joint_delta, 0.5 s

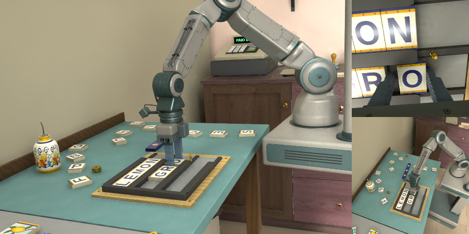R joints -25 45 40 103 -38 47 -104, 359 417 22, 0 0 -100, 15 -99 0, 49. Torso joints 561. Base. Camera -225 1309 398, 52 -82 -22, -85 -52 -8

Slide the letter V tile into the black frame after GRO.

R549443499507560524553500
